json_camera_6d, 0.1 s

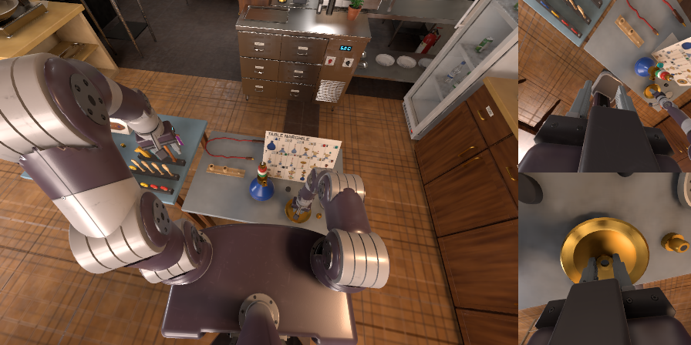R 223 215 1119, 0 48 87, 96 25 -14, 30. L -297 -70 651, -4 36 93, 94 -29 15, 46. Base. Camera 1115, 0 -49 -87
{"right": {"position": [0.223, 0.215, 1.119], "rotation": [0.291, -0.837, 0.463, 0.957, 0.254, -0.142], "gripper": 0.030}, "left": {"position": [-0.297, -0.070, 0.651], "rotation": [-0.330, -0.884, 0.331, 0.943, -0.294, 0.155], "gripper": 0.046}, "base": [0.000, 0.000, 0.000]}

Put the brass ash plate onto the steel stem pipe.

{"right": {"position": [0.213, 0.181, 1.085], "rotation": [0.290, -0.835, 0.467, 0.957, 0.253, -0.143], "gripper": 0.026}, "left": {"position": [-0.297, -0.070, 0.651], "rotation": [-0.330, -0.884, 0.331, 0.943, -0.295, 0.154], "gripper": 0.046}, "base": [0.000, 0.000, 0.000]}
